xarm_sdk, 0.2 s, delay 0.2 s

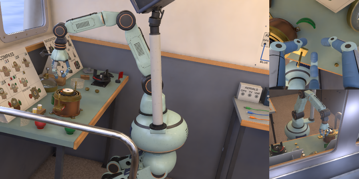R 472 99 154, -2 -1 -100, -6 -100 1, 34, tips 0 -26 145, 22 13 145, -21 12 145. Base. Camera -156 1720 705, 11 -94 -32, -98 -17 14
arm.set_servo_cartesian([471.6, 99.1, 153.8, 179.5, 1.1, -3.3])
arm.set_gripper_position(206)
arm.move_thumb(0.0, -25.8, 145.3)
arm.move_index(22.0, 12.8, 144.8)
arm.move_middle(-21.1, 12.3, 144.9)
base.move(0.0, 0.0, 0.0)

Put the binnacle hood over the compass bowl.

arm.set_servo_cartesian([541.7, 16.8, 146.8, 179.1, 0.7, -3.3])
arm.set_gripper_position(234)
arm.move_thumb(0.0, -28.1, 146.7)
arm.move_index(24.8, 14.2, 146.2)
arm.move_middle(-23.6, 13.9, 146.5)
